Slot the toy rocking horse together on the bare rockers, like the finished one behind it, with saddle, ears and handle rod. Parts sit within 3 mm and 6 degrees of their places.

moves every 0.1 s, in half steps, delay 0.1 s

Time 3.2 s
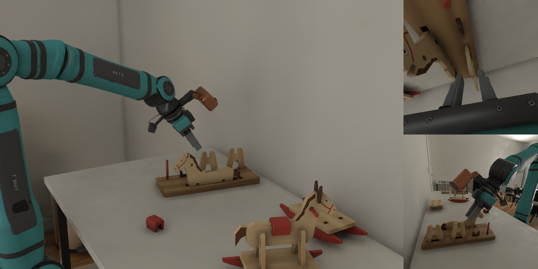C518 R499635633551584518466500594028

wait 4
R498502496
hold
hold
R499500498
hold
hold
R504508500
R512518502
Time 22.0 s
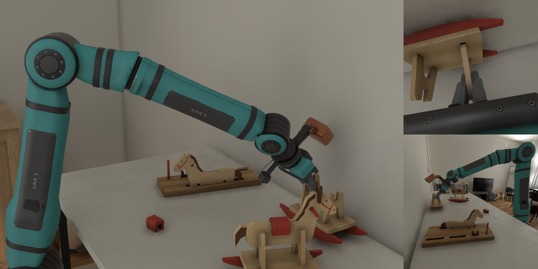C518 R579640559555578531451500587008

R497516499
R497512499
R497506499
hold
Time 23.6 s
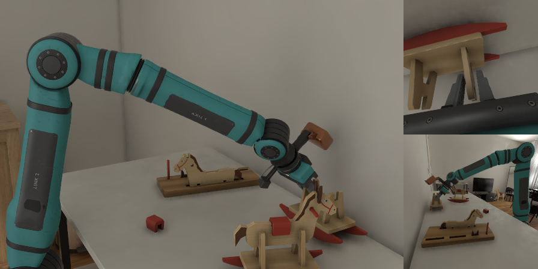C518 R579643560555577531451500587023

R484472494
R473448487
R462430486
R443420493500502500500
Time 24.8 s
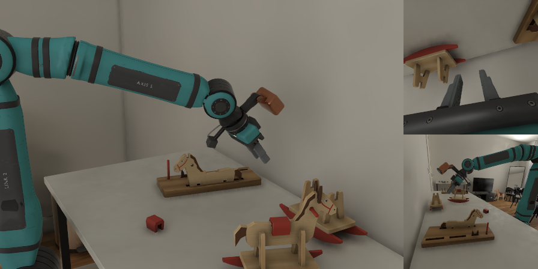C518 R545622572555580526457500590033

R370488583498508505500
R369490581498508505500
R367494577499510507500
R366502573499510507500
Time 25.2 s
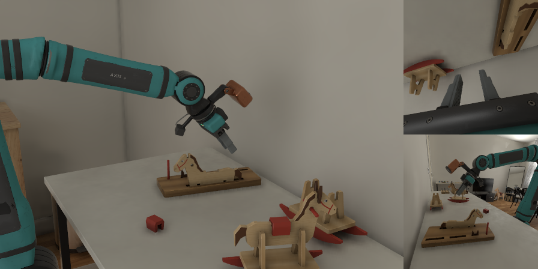C518 R521620588554582521462501593033

R367512571499510507500
R370524567498508505500
R379532564498506505500
R399540555500504504500
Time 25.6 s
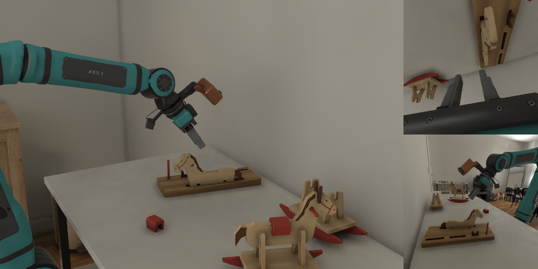C518 R502621599553583518467501595033

R422542546
R454544535
R480542524501500502500
R499536513
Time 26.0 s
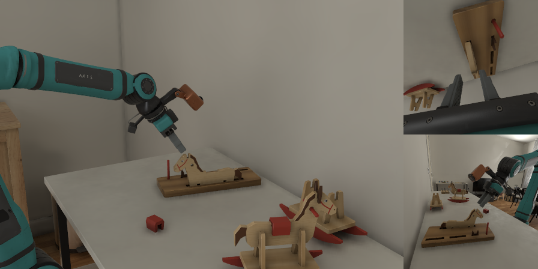C518 R487628607552584516469501595033

R508528508
R507518501
hold
hold
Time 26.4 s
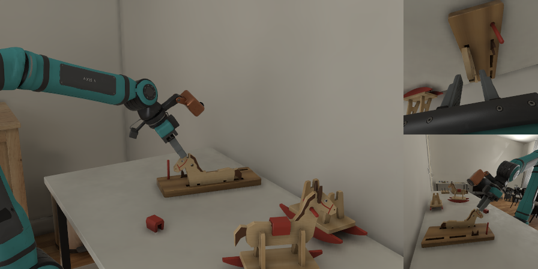C518 R488632609551584516469500595033

hold
hold
hold
R501502497
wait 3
R506512500
R516526502
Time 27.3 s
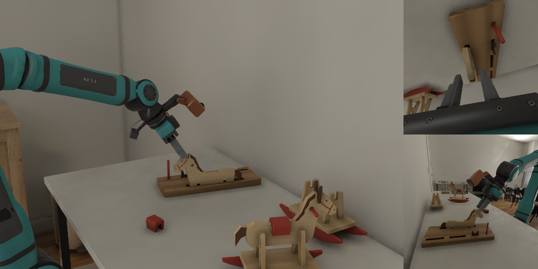C518 R488633609551584516469500595033

R529548507
R539564510
R540568512
R536562509
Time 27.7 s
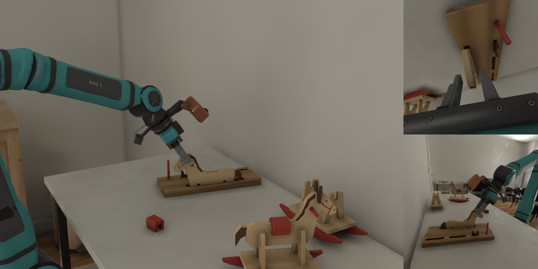C518 R492639610551584516469500595033

R526546506500500500500
R517532504
hold
hold
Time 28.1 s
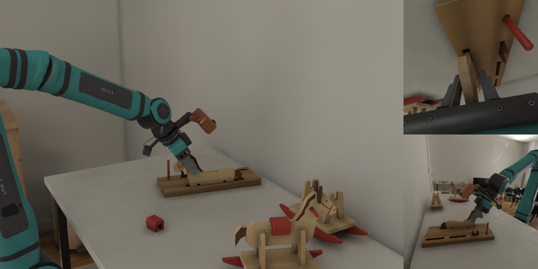C518 R497647611551584516469500595033

R502502499
R502502499500500500467
hold
R499500498
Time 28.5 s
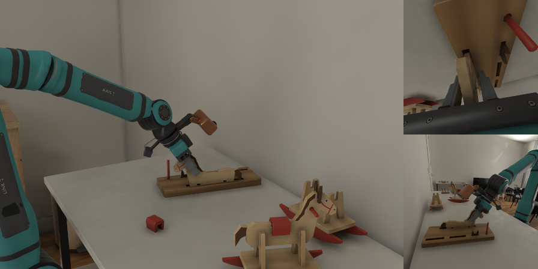C518 R498648612551584516469500595019

hold
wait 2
R499486498
R499470498
R504446494
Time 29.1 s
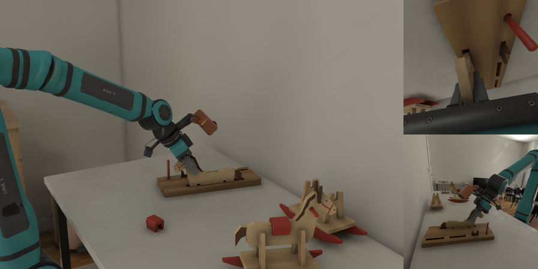C518 R498648612551585516469500595012

R511428489500496500500
R532414473500490500500
R550410459500480500500
R567420448502470499500
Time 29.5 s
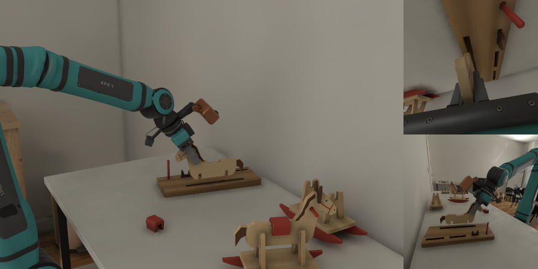C518 R499639611551585516468501595012

R572432444501462497500
R574444443501458497500
R574450443499454498500
R576456442499452498500
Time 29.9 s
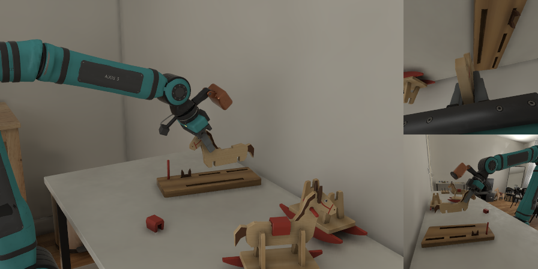C518 R509626603547585525452500588012

R577460440499450498500
R578466437499450498500
R580468436500450500500
R581472434500448500500
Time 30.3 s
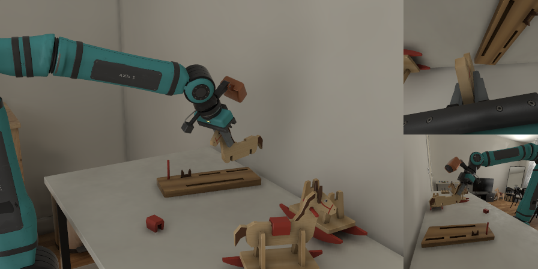C518 R524618592537585538427500569012

R581476434500448500500
R581480434500448500500
R580482432500450500500
R580484432500450500500
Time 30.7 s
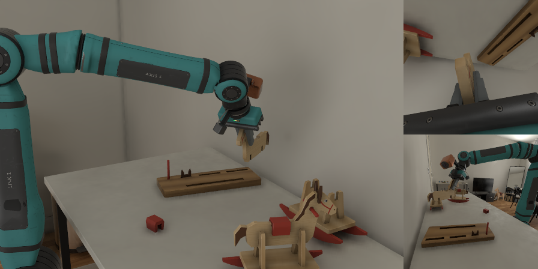C518 R537613581524585548410500544012

R580486432500450500500
R580490432500450500500
R582492431500450500500
R581492429500450500500
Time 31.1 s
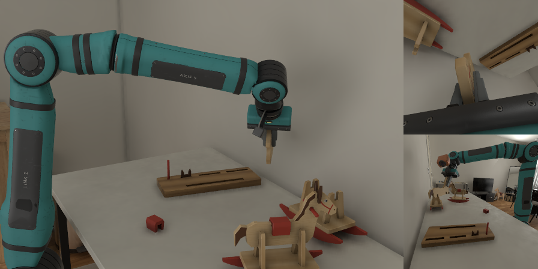C518 R549611571511585552402500520012

R579492430500448500500
R578492428500448500500
R579494430500448500500
R580496427500452500500
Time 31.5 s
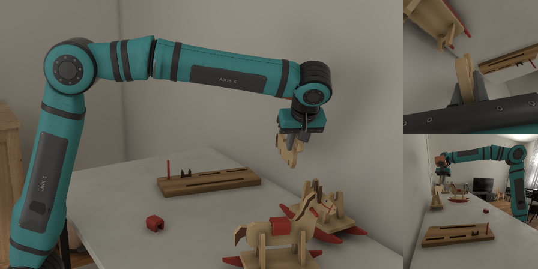C518 R565609558493585553401500486012

R582496427500454500500
R581498429500462500500
R578504433500470500500
R566512444500480500500
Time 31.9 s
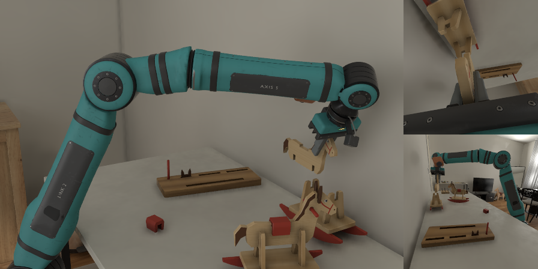C518 R579608545479585549408500460012

R549518458500488500500
R528522473
R512524488
R501518497
